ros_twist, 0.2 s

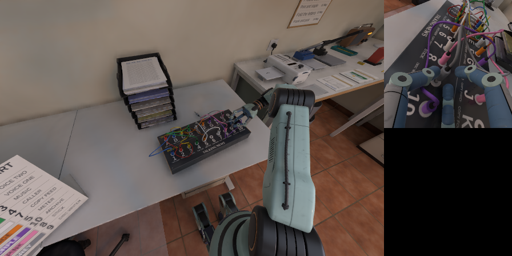R 429 -206 826, -11 89 -43, 99 11 -2, 26, tips 0 -22 147, 18 10 147, -17 10 146. Base. Camera 53 184 1394, 58 -21 -79, -34 -94 0

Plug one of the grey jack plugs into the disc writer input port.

twist: {linear: {x: -0.001, y: 0.008, z: 0.004}, angular: {x: -0.62, y: -0.08, z: 0.02}}
gripper: {position: 0.025}
thumb: {thumb_x: 0.000, thumb_y: 0.000, thumb_z: 0.000}
index: {index_x: 0.000, index_y: 0.000, index_z: 0.000}
middle: {middle_x: 0.000, middle_y: 0.000, middle_z: 0.000}
cmd_vel: {linear: {x: 0.000, y: 0.000}, angular: {z: 0.00}}
